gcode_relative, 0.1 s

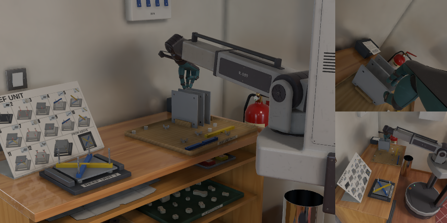R 631 -439 206, 1 0 -100, -19 -98 0, 21, tips 14 29 122, 23 66 123, 6 66 123, -9 31 78, -19 32 71. Base. Camera -214 1448 627, 43 -86 -25, -90 -45 -1

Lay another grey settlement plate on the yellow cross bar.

G91 G1 X-2.1 Y-23.2 Z0.1 A0.0 B0.0 C-1.4 S21.6
